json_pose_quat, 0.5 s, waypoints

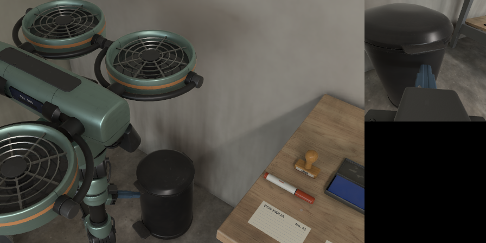R 0 245 312, 61 69 -38, 75 -66 0, 0. Camera 696 -488 1720, -39 60 -70, 84 55 1
{"arm": {"position": [0.000, 0.245, 0.312], "rotation": [0.228, -0.758, -0.342, -0.507], "gripper": 0.000}}

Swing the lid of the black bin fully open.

{"arm": {"position": [0.003, 0.253, 0.386], "rotation": [0.229, -0.757, -0.342, -0.508]}}
